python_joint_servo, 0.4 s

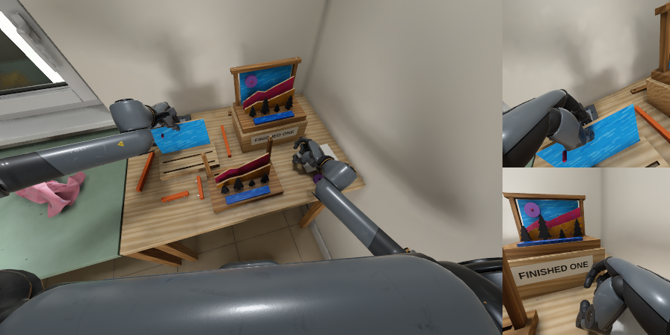R joints -11 37 -24 108 -1 -22 81, 548 -210 47, 40 57 -72, 91 -37 20, 11, tips 18 27 108, 26 65 109, 6 44 75, -13 41 66. L joints 50 76 -72 113 27 -45 96, 628 230 152, 17 -22 -96, -96 -24 -12, 1, tips 16 -38 123, 24 -56 125, 6 -56 125, -13 -41 65. Torso joints 633. Base. Head -4 57. Camera 120 -5 634, 54 -4 -84, -8 -100 0
right.servo_j([-0.184, 0.647, -0.420, 1.889, -0.009, -0.382, 1.414])
right.gripper.move(0.011)
right.move_thumb(0.018, 0.027, 0.108)
right.move_index(0.026, 0.065, 0.109)
right.move_middle(0.006, 0.044, 0.075)
right.move_ring(-0.013, 0.041, 0.066)
left.servo_j([0.867, 1.324, -1.261, 1.974, 0.476, -0.784, 1.681])
left.gripper.move(0.001)
left.move_thumb(0.016, -0.038, 0.123)
left.move_index(0.024, -0.056, 0.125)
left.move_middle(0.006, -0.056, 0.125)
left.move_ring(-0.013, -0.041, 0.065)
torso.move(0.633)
base.move(0.000, 0.000, 0.000)
head.move(-0.076, 1.003)

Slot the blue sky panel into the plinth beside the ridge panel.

right.servo_j([-0.185, 0.647, -0.419, 1.889, -0.009, -0.381, 1.414])
right.move_thumb(0.017, 0.027, 0.108)
right.move_index(0.025, 0.065, 0.109)
right.move_middle(0.006, 0.044, 0.074)
left.servo_j([0.915, 1.364, -1.237, 2.026, 0.569, -0.826, 1.639])
left.gripper.move(0.000)
left.move_thumb(0.020, -0.059, 0.115)
left.move_index(0.023, -0.045, 0.121)
left.move_middle(0.006, -0.046, 0.120)
left.move_ring(-0.013, -0.041, 0.061)
